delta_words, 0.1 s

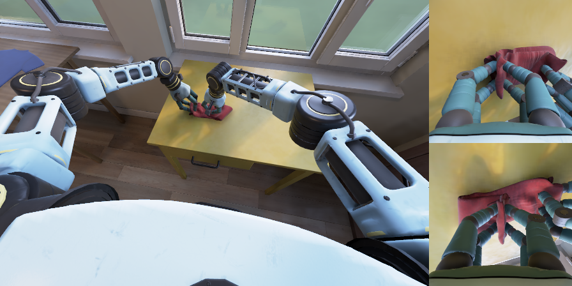R -8 525 467, -12 95 27, -92 -21 33, 1, tips 20 -6 132, 19 11 131, -19 9 131, -19 -8 132. L -103 536 485, 41 91 1, 91 -41 1, 2, tips 19 8 131, 19 -10 132, -19 -9 131, -19 9 132. Base. Camera 1262, 0 88 47, 100 0 0

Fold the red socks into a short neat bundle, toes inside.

R left 4 down 4 away 2 tipaway 1 ccw 1 tipleft 1 close 1t499527483i500463474m500465474r500536473 L right 0 tipaway 0 close 2t500474484i500538473m500536474r500464474
